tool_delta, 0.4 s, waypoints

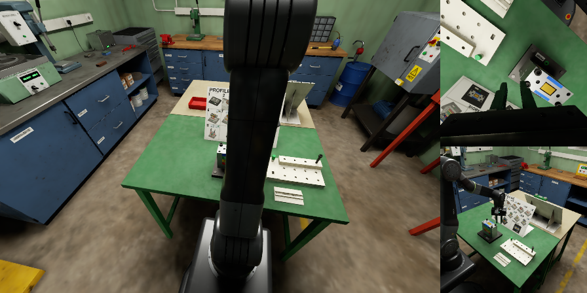R 152 490 542, -1 100 1, -86 0 -51, 24. Base. Camera 1538, 0 70 71, 100 0 0

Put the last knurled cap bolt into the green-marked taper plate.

R541438491499501427500
